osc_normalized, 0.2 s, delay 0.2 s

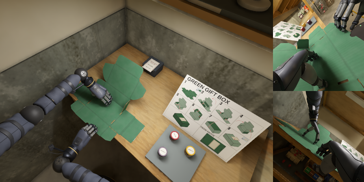R 420 133 854, 67 -6 -74, 74 -7 67, 36, tips 15 21 124, 21 72 126, 4 72 125, -13 73 122, -28 74 110. L 617 174 866, 9 -3 -100, 17 99 -1, 88, tips 14 4 124, 21 -98 125, 4 -98 125, -12 -99 122, -28 -99 105. Base. Camera 242 -206 1714, 53 20 -83, 40 -92 3

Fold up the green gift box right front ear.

[0.135, -0.043, 0.029, 0.000, 0.000, 0.000, 0.25, 0.000, 0.000, 0.000, 0.000, 0.000, 0.000, 0.000, 0.000, 0.000, 0.000, 0.000, 0.000, 0.000, 0.000, 0.000, 0.000, 0.000, 0.000, 0.000, 0.000, 0.000, -0.75, 0.001, 0.008, 0.004, 0.000, 0.000, 0.000, -0.010, -0.003, 0.001, 0.000, 0.000, 0.000, 0.000, 0.000, 0.000, 0.000, 0.000, 0.000]
